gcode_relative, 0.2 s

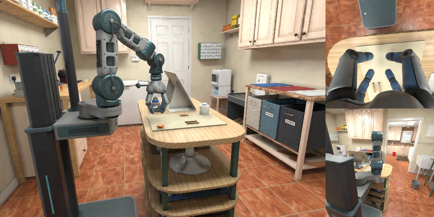R 393 -24 92, 0 1 -100, 78 62 0, 53, tips 0 -36 157, 36 0 157, 0 36 157, -36 0 157. Base. Camera 216 -1033 356, 20 95 -25, 98 -21 -2

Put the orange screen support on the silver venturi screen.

G91 G1 X2.7 Y-39.4 Z-10.8 A0.0 B-0.1 C-0.2 S52.8
